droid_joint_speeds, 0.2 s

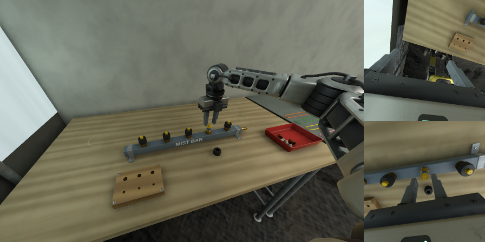R joints 97 52 -94 85 -86 92 -146, 499 -303 104, 0 0 -100, -2 -100 0, 32. L joints -17 137 42 86 135 -105 28, 380 300 373, 0 0 -100, 0 -100 0, 110. Torso joints 375. Base. Head -20 34. Camera 123 -30 416, 77 -28 -57, -34 -94 0

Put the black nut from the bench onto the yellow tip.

[0.08, 0.25, 0.07, 0.45, 0.04, 0.11, -0.26, 0.56, 0.01, 0.00, 0.00, 0.00, 0.00, 0.00, 0.00, 0.00, 0.000, 0.000, 0.000, 0.00, 0.00, 0.00]
